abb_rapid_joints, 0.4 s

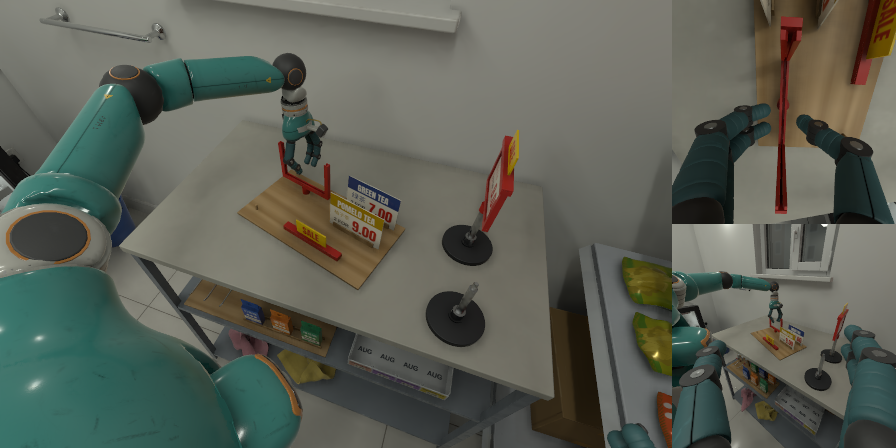R joints 9 53 33 137 124 -59 55, 321 -196 1171, 34 94 -7, 94 -33 8, 126, tips 0 -75 146, 12 74 147, -12 74 147. L joints 74 83 -67 72 -77 81 -156, 504 489 928, 2 -11 -99, -95 -32 1, 28, tips 0 23 145, 12 -23 146, -12 -22 146. Torso joints 470. Base. Camera 176 -114 1487, 38 53 -76, 82 -57 1
T_ROB_R: MoveAbsJ [8.8,52.9,32.9,137.2,124.1,-59.4,55.2], vmax, fine, tool0;
T_ROB_R: g_MoveTo 126.1;
T_ROB_R: Set_thumb [0.0,-74.9,145.6];
T_ROB_R: Set_index [11.5,73.6,146.7];
T_ROB_R: Set_middle [-11.5,73.6,146.7];
T_ROB_L: MoveAbsJ [74.0,82.7,-67.2,72.2,-76.9,80.6,-156.0], vmax, fine, tool0;
T_ROB_L: g_MoveTo 27.9;
T_ROB_L: Set_thumb [0.0,22.5,145.0];
T_ROB_L: Set_index [11.5,-22.7,146.4];
T_ROB_L: Set_middle [-11.5,-22.2,146.2];
Set_torso [470.1];
Set_base [0.0,0.0,0.0];

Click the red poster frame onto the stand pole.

T_ROB_R: MoveAbsJ [8.8,52.9,33.0,137.2,124.1,-59.4,55.2], vmax, fine, tool0;
T_ROB_L: MoveAbsJ [67.7,79.3,-67.8,70.3,-77.4,73.2,-157.5], vmax, fine, tool0;
T_ROB_L: g_MoveTo 26.4;
T_ROB_L: Set_thumb [0.0,22.4,145.1];
T_ROB_L: Set_index [11.5,-20.8,146.8];
T_ROB_L: Set_middle [-11.5,-21.7,146.6];
Set_base [-0.2,0.0,0.0];
